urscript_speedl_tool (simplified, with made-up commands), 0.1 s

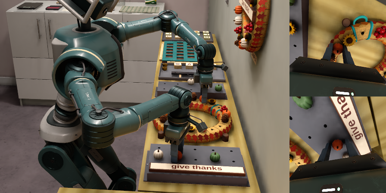R 108 719 1080, 0 100 0, -41 0 -91, 46. L 251 713 1498, 0 100 0, 1 0 -100, 31. Base. Camera 769, 0 43 90, 100 0 0

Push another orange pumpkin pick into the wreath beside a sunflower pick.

right: speedl(in_tool([0.000, 0.000, 0.000, 0.00, 0.00, 0.00]), a=5)
right: rq_move(148)
left: speedl(in_tool([0.000, 0.000, 0.000, 0.00, 0.00, 0.00]), a=5)
left: rq_move(254)
set_base([0.000, 0.000, 0.00])
